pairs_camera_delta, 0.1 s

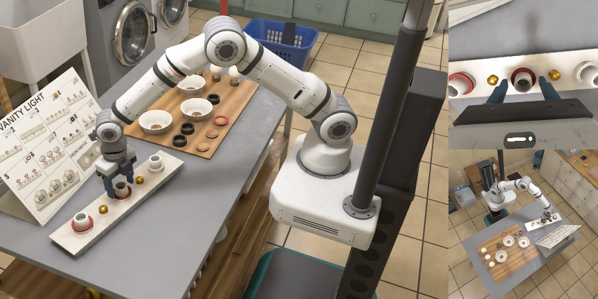R -304 108 1337, -2 76 64, 58 -52 63, 67. Base. Camera 1015, 2 -77 -64

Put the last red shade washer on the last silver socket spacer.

position x=+2 y=-25 z=-19 rotation rx=+0.0 ry=-0.2 rz=-0.2 | base forward=+0 left=+0 turn_left=+0.0
